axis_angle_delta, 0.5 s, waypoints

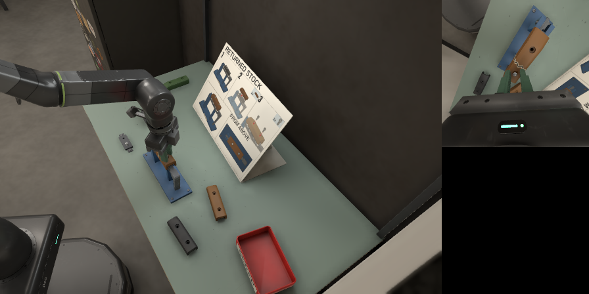R 534 217 154, 0 0 -100, 39 92 0, 19. Base. Camera 640 -331 865, 7 62 -78, 100 -8 2

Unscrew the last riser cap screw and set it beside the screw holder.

position: 0.0 0.0 0.1; rotation: 0.00 0.00 -1.00 66.5
base: 0.0 0.0 0.0
